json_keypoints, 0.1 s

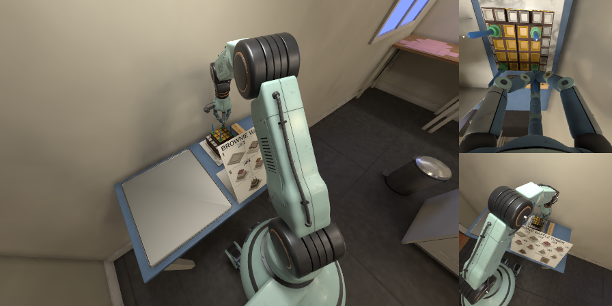R 543 -173 160, 2 -1 -100, 89 -45 2, 1, tips 0 -9 146, 8 4 147, -7 4 147. Base. Camera 32 166 700, 48 -36 -80, -60 -80 0
{"arm": {"points": [541.3, -172.2, 280.2, 533.6, -168.6, 160.0, 552.7, -178.2, 160.4], "thumb": [0.0, -9.3, 146.2], "index": [7.6, 4.2, 146.5], "middle": [-7.0, 3.9, 146.8]}, "base": [0.0, 0.0, 0.000]}

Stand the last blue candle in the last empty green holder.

{"arm": {"points": [541.3, -172.2, 274.7, 534.2, -168.9, 154.6, 552.2, -177.9, 154.9], "thumb": [0.0, -4.3, 143.7], "index": [-0.6, 0.0, 142.1], "middle": [1.2, -0.6, 142.2]}}
